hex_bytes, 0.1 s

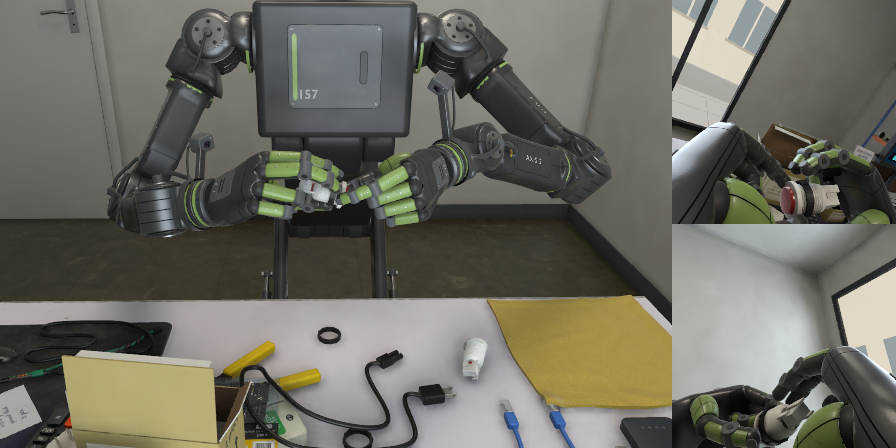R -10 257 649, 98 22 3, 19 -76 -62, 42, tips 15 19 125, 24 75 125, 6 75 126, -10 40 66, -22 39 60. L 14 261 650, -95 28 -15, -9 22 97, 15, tips 15 -26 124, 15 -66 125, 7 -45 63, -10 -43 56, -22 -42 51. Camera 499, 0 42 91, 100 -1 0

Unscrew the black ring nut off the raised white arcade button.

8008008008008008009857FF81D8008007EC8018017D6806800800800800800800800800800800800800FF5800800800800800800800800800800800800800800800
